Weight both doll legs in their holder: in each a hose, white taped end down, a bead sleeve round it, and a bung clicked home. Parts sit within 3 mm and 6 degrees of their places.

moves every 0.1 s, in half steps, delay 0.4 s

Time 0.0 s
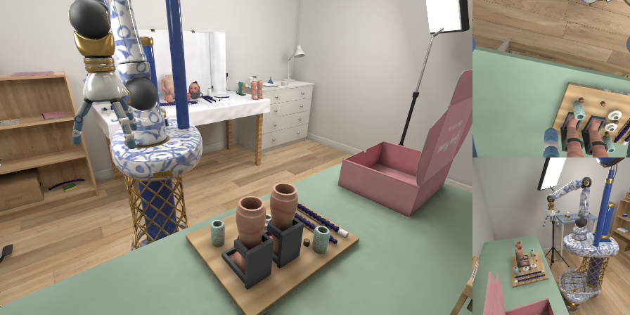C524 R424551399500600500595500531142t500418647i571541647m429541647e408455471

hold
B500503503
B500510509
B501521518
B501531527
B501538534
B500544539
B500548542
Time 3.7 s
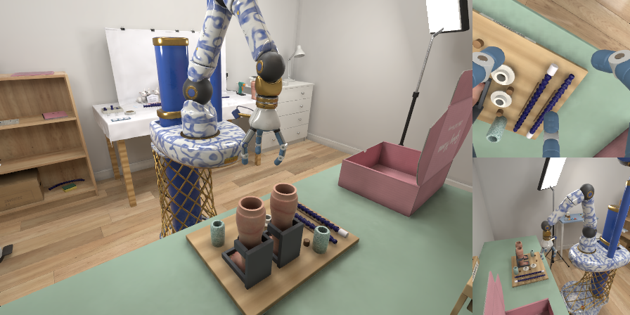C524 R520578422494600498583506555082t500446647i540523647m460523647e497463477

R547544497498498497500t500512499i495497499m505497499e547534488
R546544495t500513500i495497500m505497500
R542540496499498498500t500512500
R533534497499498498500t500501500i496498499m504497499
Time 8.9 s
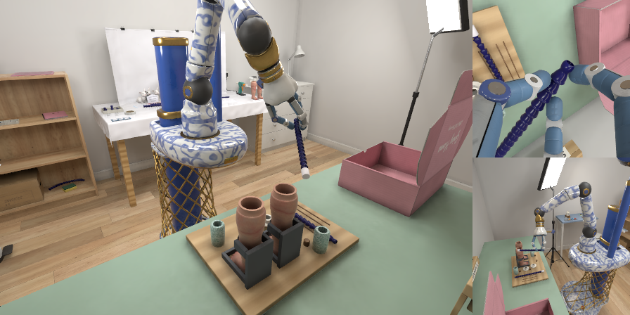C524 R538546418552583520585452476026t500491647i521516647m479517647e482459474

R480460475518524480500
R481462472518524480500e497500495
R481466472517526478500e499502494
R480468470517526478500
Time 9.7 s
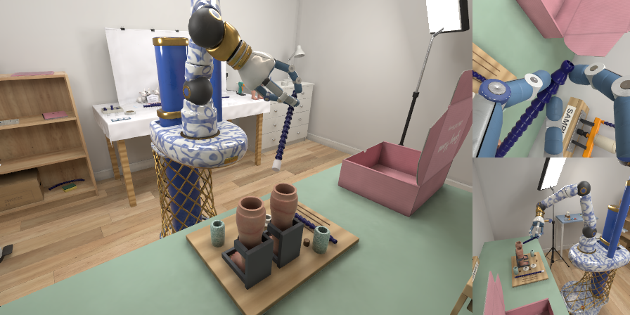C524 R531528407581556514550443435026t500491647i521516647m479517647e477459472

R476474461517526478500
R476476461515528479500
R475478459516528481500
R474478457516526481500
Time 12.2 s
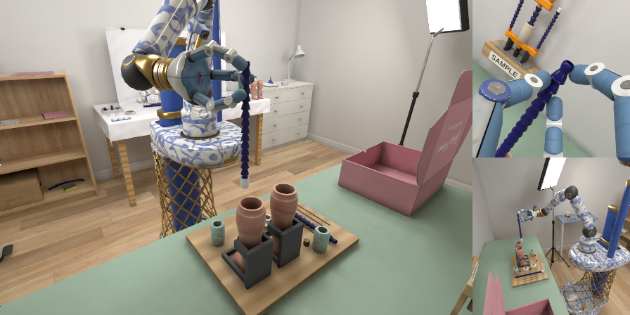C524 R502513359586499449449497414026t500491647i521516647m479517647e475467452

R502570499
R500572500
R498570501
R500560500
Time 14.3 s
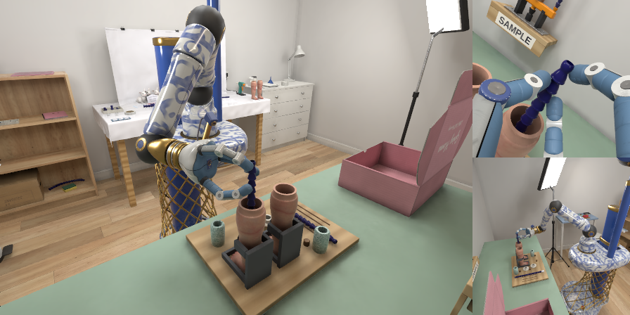C524 R505556354586499449449497414026t500491647i521516647m479517647e481492426

R496498498t500505498i501497500m500497500
R494496494t500502499i500499500m500499500
R493496492t500499500i501500500m499500500
R494494494t500499500i501501500m499500500
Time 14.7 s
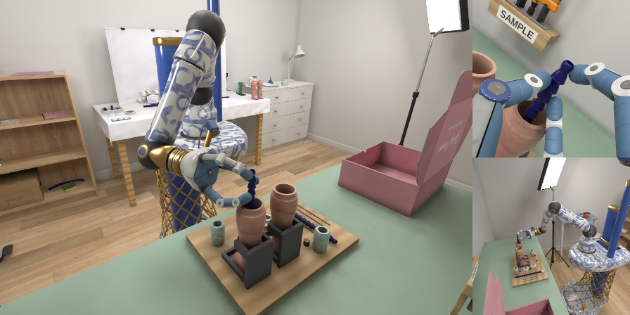C524 R505557354586500448448497414026t500491647i521516647m479517647e481493425

R493494497t500498500i502501500m498501500
R491490501t500498500i503501500m497501500
R474480511t500493499i507502500m494502500
R458468523503498501500t500483500i511504500m490503500e488476514
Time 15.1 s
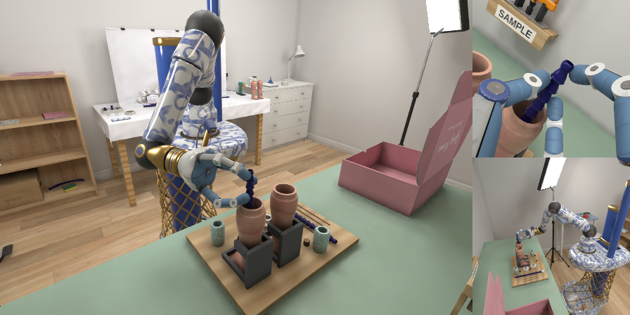C524 R504557353586500448448497414028t500489647i521516647m478517647e480493425

R456460529511498510500t500483500i508502500m492502500
R467460531521498520500t500488500i504500500m496500500
R483460529525500527500i499498500m500498500
R496464524525500527500i497497500m503497500
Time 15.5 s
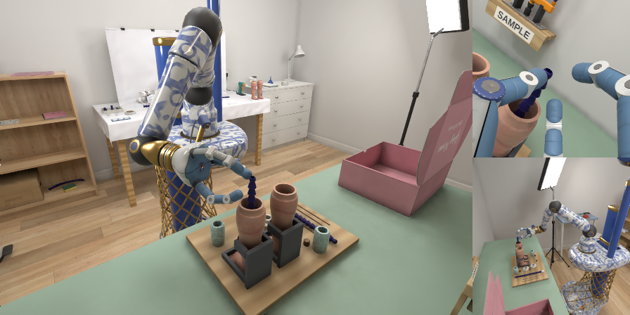C524 R498552355586500449449498414041t500481647i528519647m473519647e478490427

R513472518527500526500i496497500m504497500
R528478511528502527500i496497500m504497500
R546484510526502528500
R559490509526502528500e533474555
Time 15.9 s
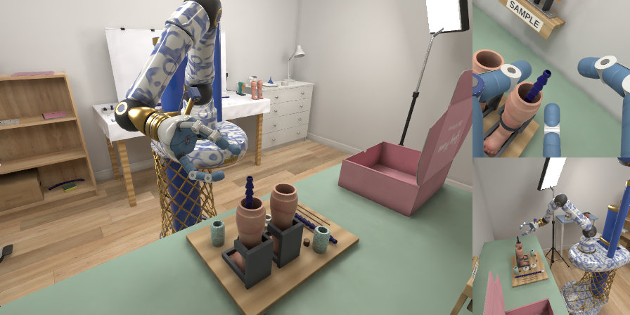C524 R494544362583527451448505415051t500470647i530518647m470518647e479477440

R571500506526502528500e539484546
R583508506525504527500e542492538
R589516507525506527500e546500530
R591522508524506528500e554510524
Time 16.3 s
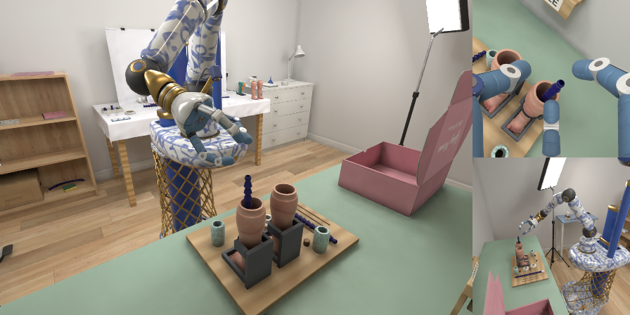C524 R502542364575549457446510417046t500469647i527515647m473516647e484468453

R589532512524506528500e560520515
R585538514524508528500e566530509
R577546515524508528500e569540503
R569552514522508529500e571548497
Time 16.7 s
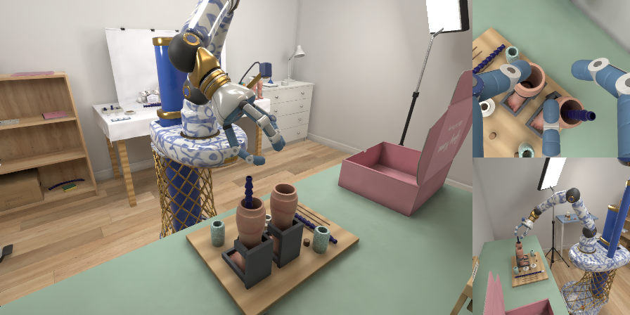C524 R520546365562571466440514421045t500469647i527515647m473516647e494469459

R559558513522510529500e569556491
R552564513522510529500e566564486
R544568506520508530500e561574477
R535572500520508530500
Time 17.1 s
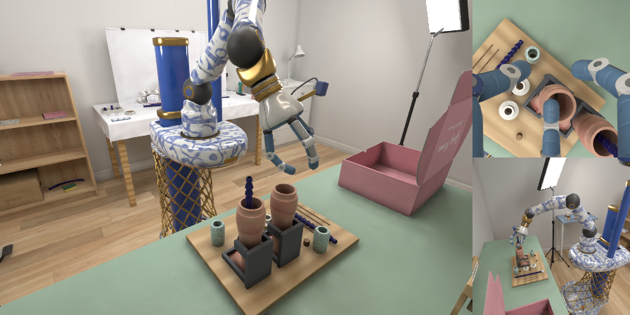C524 R536556368542587477433513427045t500469647i526515647m473515647e509477460

R529580494520508530500
R523580488518506529500
R518568487513504522500
R510550489509504515500
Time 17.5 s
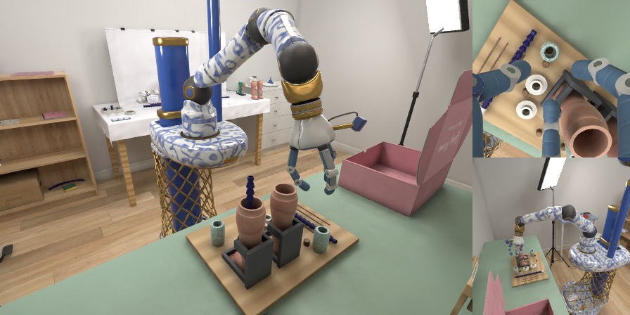C524 R546571370520597489425508434045t500469647i526515647m473515647e522493455

R503526493505502509500
R501508497
hold
hold
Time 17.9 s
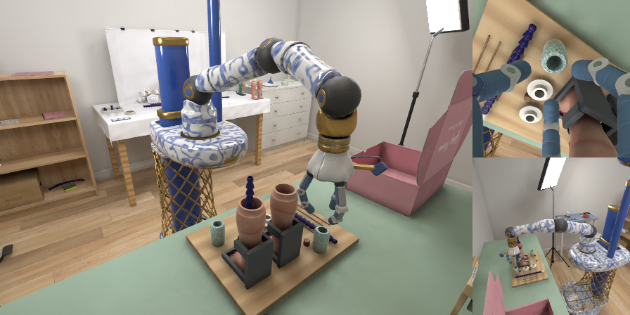C524 R549586368501600500422501438045t500469647i526515647m473515647e526510445

hold
R499514498
R498528497
R496534498
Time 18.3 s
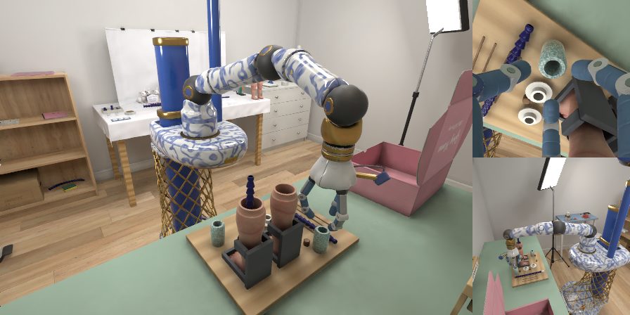C524 R549587367500600500422500438045t500469647i526515647m473515647e526512444

R497534499
R500532500
R500528500
hold
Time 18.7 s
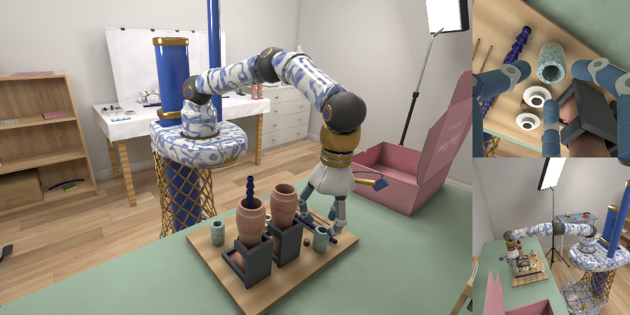C524 R549592367500600500422500438045t500469647i526515647m473515647e526514443

hold
R499500498
hold
R500500500t500503500i497499500m503498500
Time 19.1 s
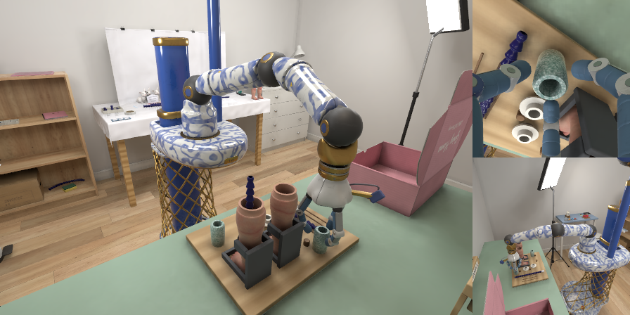C524 R549597367500600500422500438045t500469647i526515647m473515647e527517443

Rt500505500i495497500m505497500
Rt500505500m505497500
Rt500505500i495497500m505497500
Rt500505500i495497500m505497500
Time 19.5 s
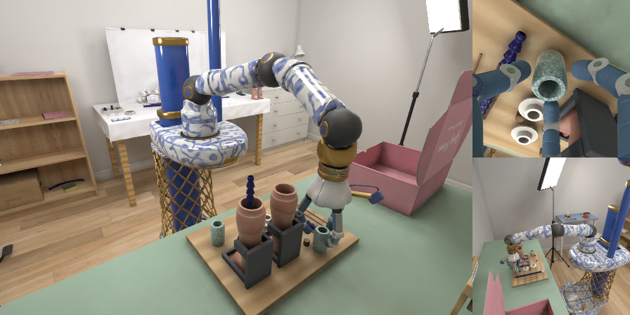C524 R549598367500600500422500437044t500470647i526515647m474515647e527517443

Rt500506500i495497500m505497500
Rt500503499i496498498m505497498
Rt500509496i488493494m513493494
Rt500515492i481489489m520489488
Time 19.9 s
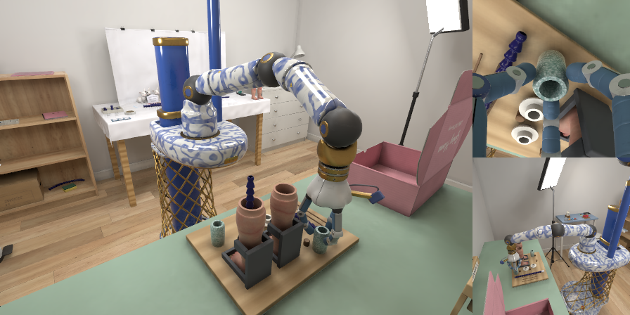C524 R549597367500600500422500437033t500476647i521512647m479512647e527517443

Rt500517492i480488489m521488488
R500494500
R500474500e501492506
R497448499e498480508
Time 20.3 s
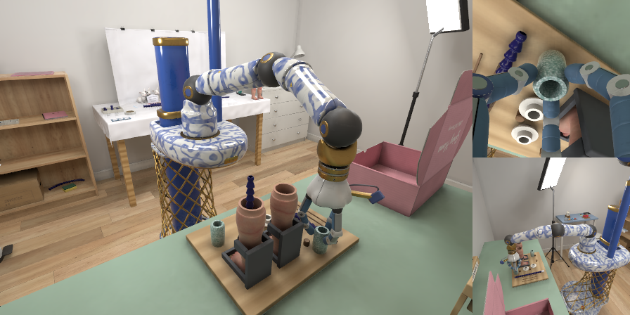C524 R549598367500600500422500437029t500477647i519511646m480511647e527517443

R495420499499504498500e491462508
R490402495498508497500e484454505
R485394490498508497500e480456502
R479396489500510496500
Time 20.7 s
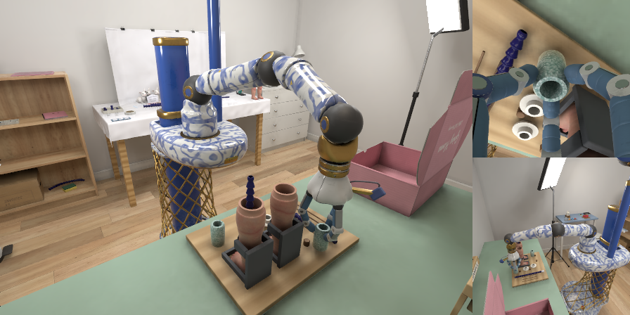C524 R549592367500600500422500438029t500478646i519511646m481511647e527514444

R473398486501514497500
R462400483499516498500
R448410483499518498500
R436418483502520499500
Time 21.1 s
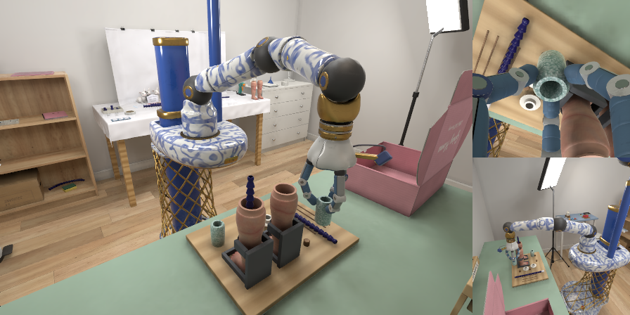C524 R546570365503600499418502443029t500478646i519511646m481511647e523505444

R422430484503522501500
R414442484502524503500
R409450485503522505500
R410456482503520505500
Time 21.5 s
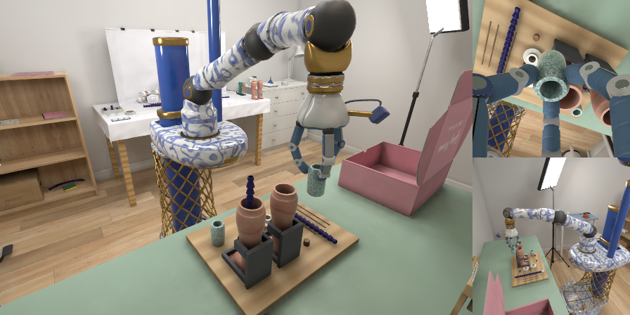C524 R533548361504600498410503456029t500478646i519511646m481511647e515497442

R425466484502518503500e470498478
R447478490502512503500
R474490495502506503500
R492496498
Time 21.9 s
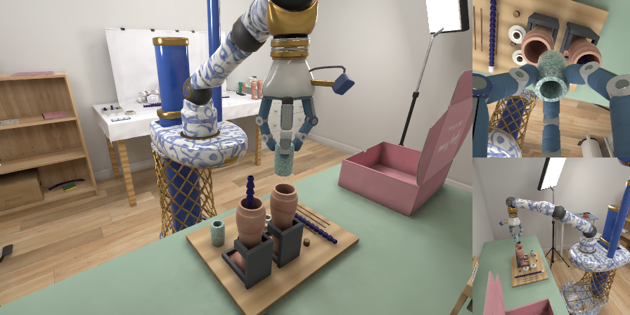C524 R515539358501600499404501470029t500478646i519511646m481511647e506492438

hold
hold
R491504489499500498500
R482508478501500497500
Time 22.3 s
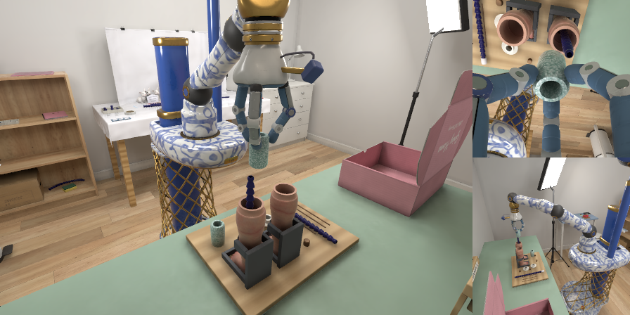C524 R508536357500600500403500476029t500478646i519511646m481511647e503493436

R481508476
R486510480
R494514490
R498520497
R500528500
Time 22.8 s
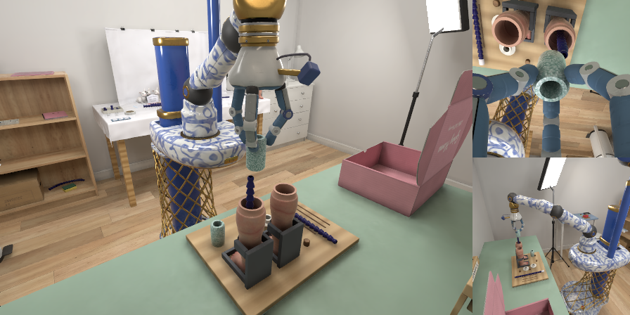C524 R506537354501600501403501476029t500478646i519511646m481511647e500495432

R501536502
R501544502
R503548501
R501548502
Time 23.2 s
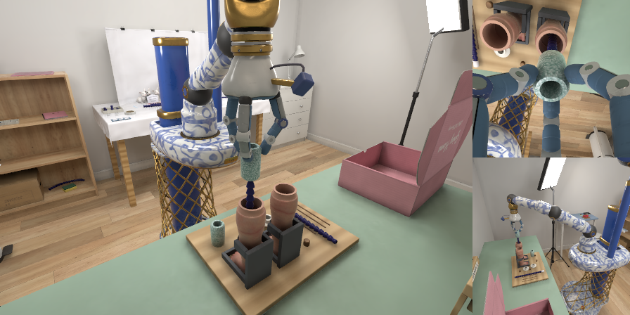C524 R505541352501600501403501476029t500478646i519511646m481511647e500497431

R501548502
R500548500
R500548500e519516505
R500538500
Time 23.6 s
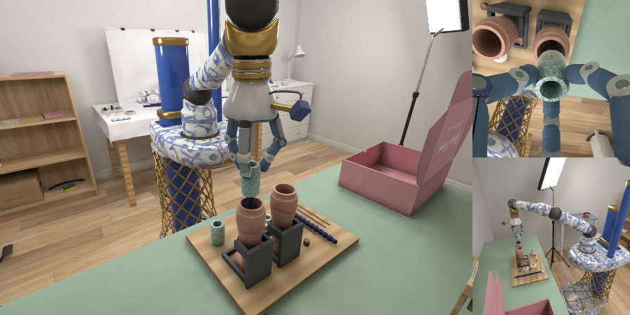C524 R505551352501600501403501476029t500478646i519511646m481511647e504498433

R500524500
R498510501
hold
hold
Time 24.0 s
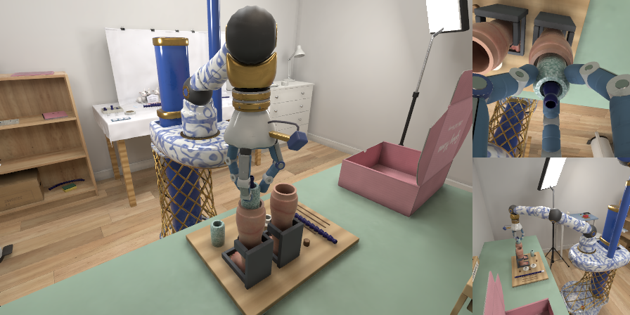C524 R505561352501600501403501476029t500478646i519511646m481511647e508501433

R500498500
Rt500512495i485491492m515491492
Rt500504499i495497498m505497498
R500498500t500499500i501500500m499500500
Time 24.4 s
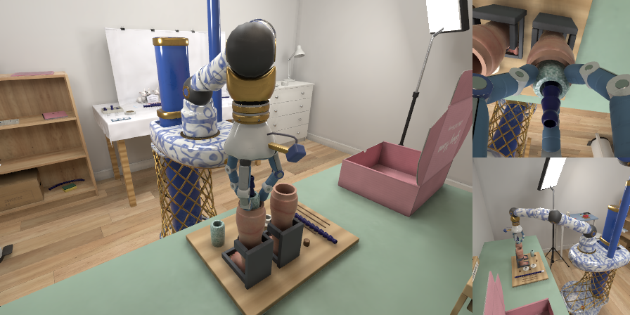C524 R505564352501600501403501476029t500478646i519511646m481511647e508501433

Rt500499500i501501500m499501500
Rt500498500i501501500m499501500
Ri502501500m499501500
Rt500497500i502501500m498501500
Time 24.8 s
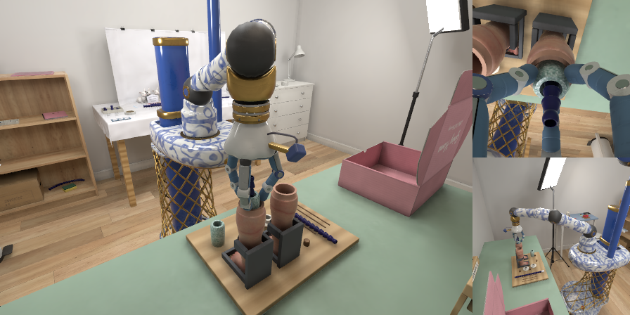C524 R505563352501600501403501476031t500476647i520512647m479512647e508501433

Ri502501500
hold
hold
Ri501500500
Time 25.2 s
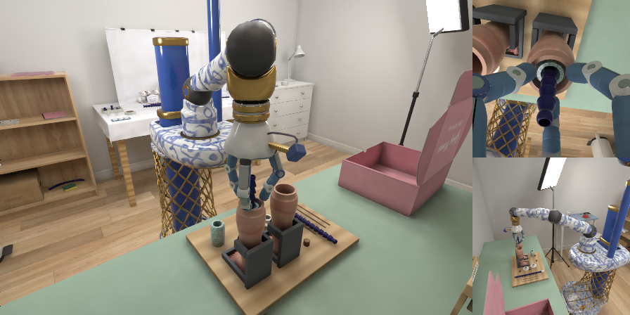C524 R505563352501600501403501476035t500474647i522513647m478513647e508501433

R500498500
R500492500
R500468500
R507448503
R544458518499498498500
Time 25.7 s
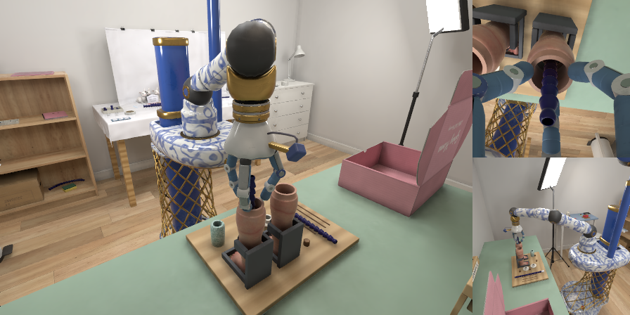C524 R505563352501600501403501476038t500472647i523513647m477514647e508501433

R582482532502494499500
R602500541502490499500
R599514541502488499500e543506533
R595528541501488497500e546514530
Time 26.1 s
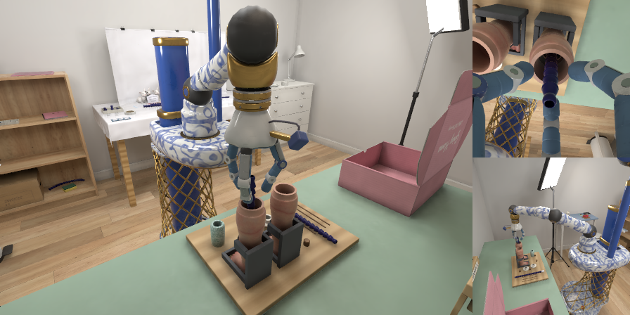C524 R506556353501600500403501476039t500472647i524513647m477514647e508498435

R589544540502486496500
R575562536502484496500
R562578530501484497500
R550592528501482497500
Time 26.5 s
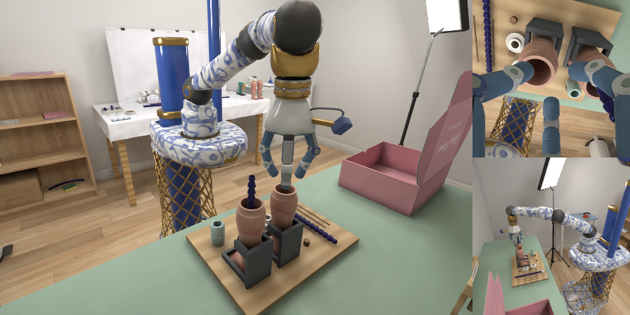C524 R528557361502600501405502468039t500472647i524513647m477514647e517499442

R540598525501482497500
R539596526501482497500
R540590527499482498500e529536513
R533572524499486498500e525532518
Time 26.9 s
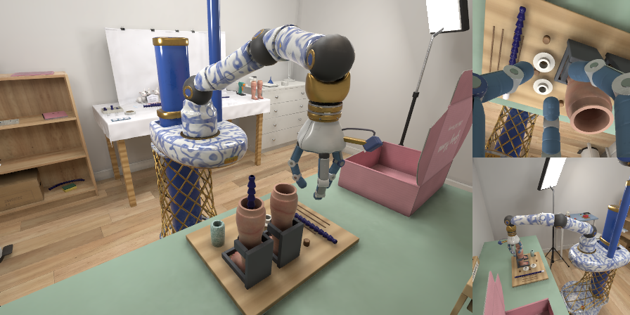C524 R544572368503600503410504457039t500472647i524513647m477514647e524504446

R520552518499492498500
R510528508499496498500
hold
hold
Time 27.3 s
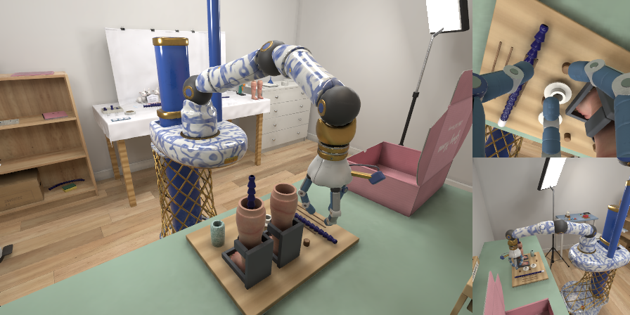C524 R552592374504600504416506445039t500472647i524513647m477514647e529512448

hold
hold
R503514501t500503500i498499500m502499500
R503528501500498500500t500505499i495497499m506497498
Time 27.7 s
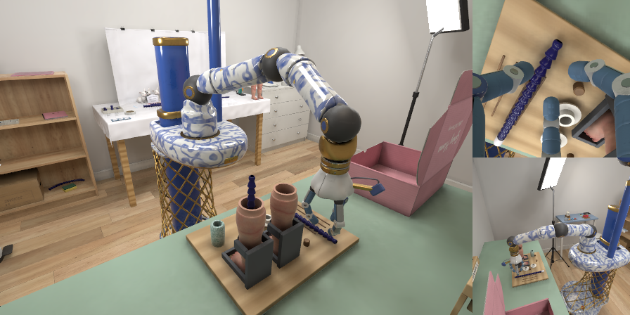C524 R554597375505600503418506443039t500472647i524513647m477514647e530513449

R503536501t500502500i498499500m502499500
R503536501
R503532501
R500526500
R500516500m499500500
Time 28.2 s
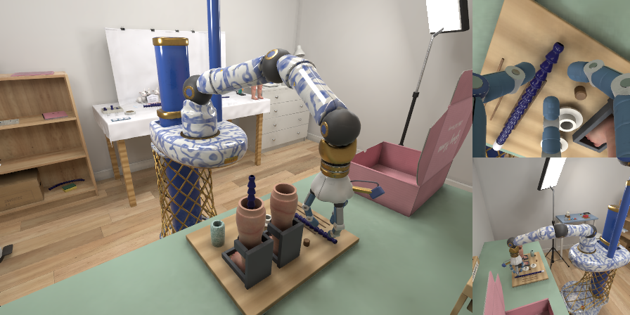C524 R555601376505600503418506442032t500476646i521512646m480512646e531516448

hold
hold
Rt500506501
hold
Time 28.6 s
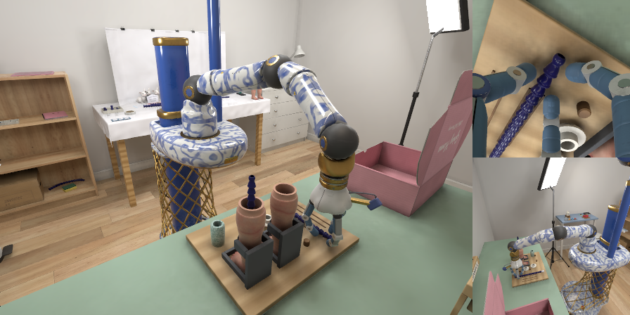C524 R555608376505600503419506442033t500475647i521512647m479512647e531519447

Rt500507500
Rt500510498
Rt500510497
Rt500510497
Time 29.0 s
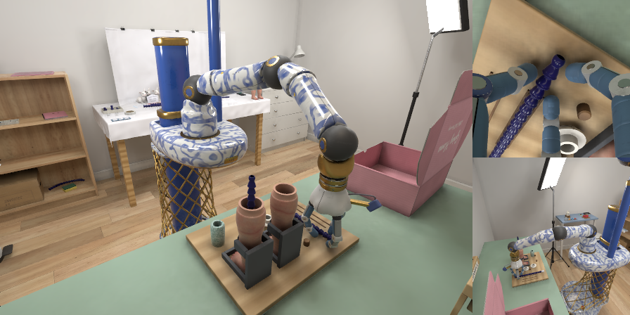C524 R555608375505600503419506442030t500479648i521512646m479512646e531519447

Rt500509498
hold
hold
Rt500512494
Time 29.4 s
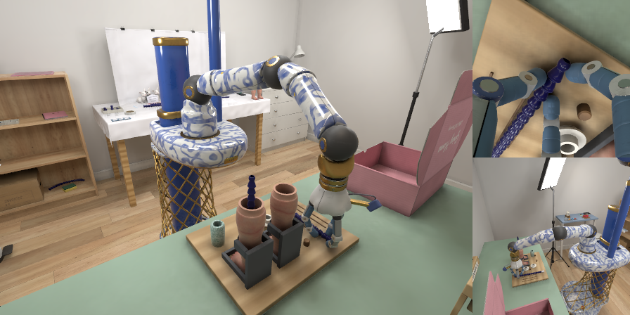C524 R555608376505600503419506442026t500487646i521513646m479513647e531519447

hold
Ri501498500
R497498499t500510495i501497500
R497476499i501496500
